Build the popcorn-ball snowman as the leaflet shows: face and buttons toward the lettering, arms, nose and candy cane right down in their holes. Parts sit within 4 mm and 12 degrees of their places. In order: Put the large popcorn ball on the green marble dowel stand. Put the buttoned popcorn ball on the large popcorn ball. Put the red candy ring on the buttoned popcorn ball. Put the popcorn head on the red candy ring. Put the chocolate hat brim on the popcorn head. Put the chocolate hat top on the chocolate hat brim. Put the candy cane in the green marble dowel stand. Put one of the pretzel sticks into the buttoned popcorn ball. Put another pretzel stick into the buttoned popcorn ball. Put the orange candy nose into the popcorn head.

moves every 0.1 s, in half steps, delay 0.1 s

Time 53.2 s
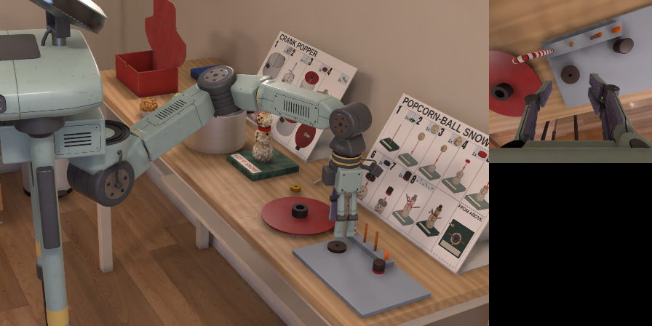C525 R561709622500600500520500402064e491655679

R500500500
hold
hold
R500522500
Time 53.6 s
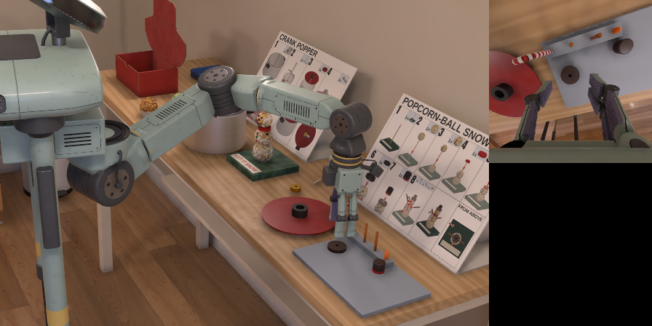C525 R561709622500600500520500402064e491655678

R502542501
R501550503
R500542500
R500536500
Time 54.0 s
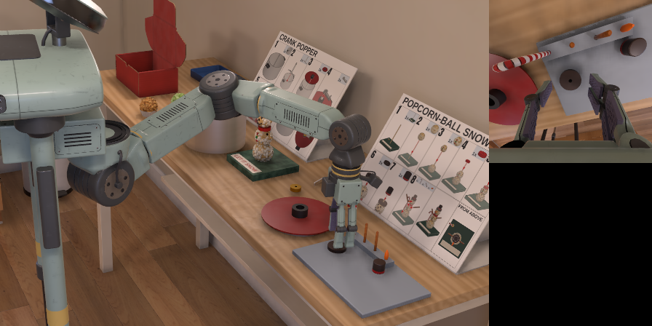C525 R561717622500600500520500402064e492658679

R500526500
R500514500
hold
hold
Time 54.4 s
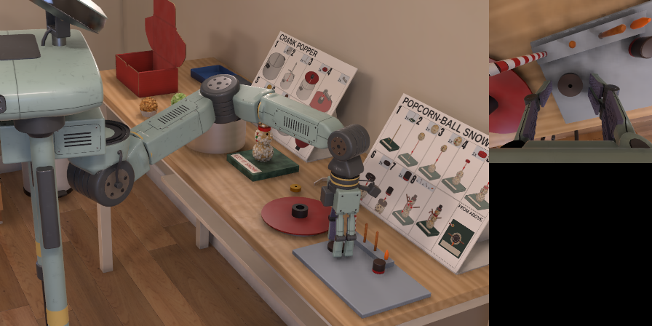C525 R562722622500600500520500402064e492660680

R500500500500500500460
R500500500500500500460
R500500500500500500460
R500500500500500500460
R500500500500500500460
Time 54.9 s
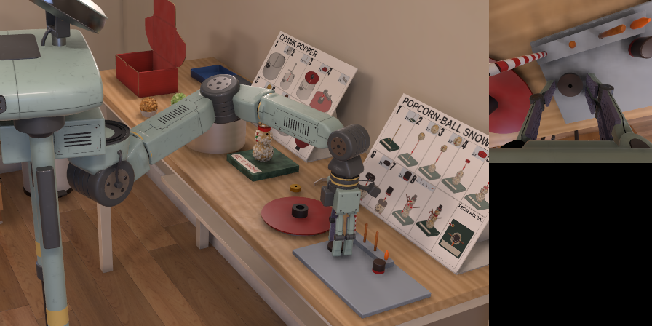C525 R562722622500600500520500402049e492660680

R500500500500500500460
R500500500500500500490
R500500500500500500490
R500500500500500500490
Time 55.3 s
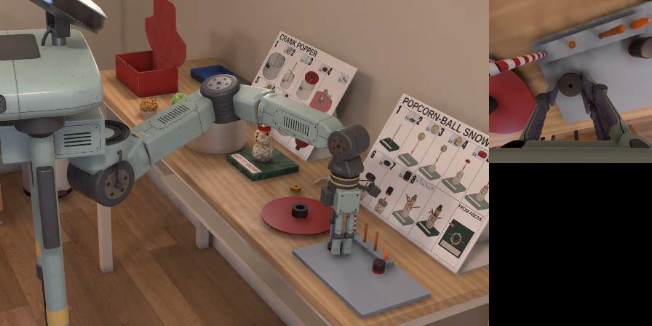C525 R562722622500600500520500402040e492660680

hold
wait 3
R500488500
R498476503
R494466513
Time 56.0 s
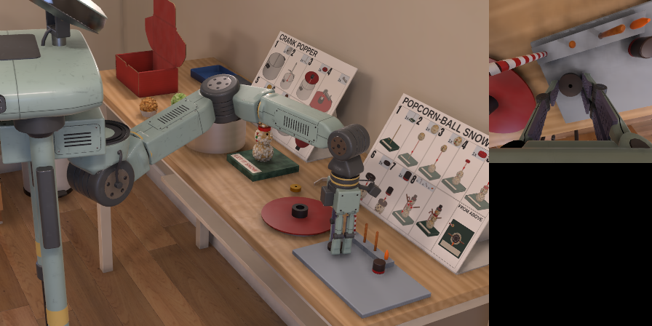C525 R562721622500600500520500402039e492660680

R490462527500496500500
R488462537e474492521
R485466542500496500500e470492524
R482468546500494500500
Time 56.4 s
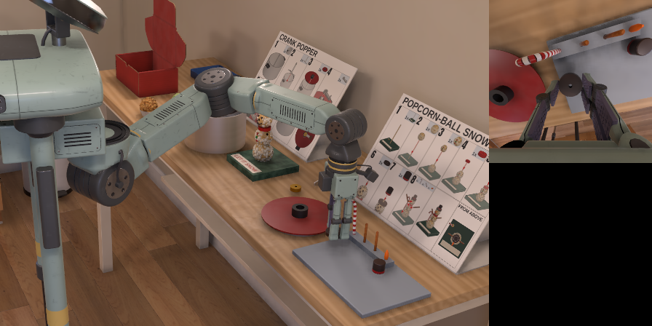C525 R560714627500600500522500402039e488657683

R481468547500494500500
R482468550500494500500
R480468556502492501500
R474462569502490501500
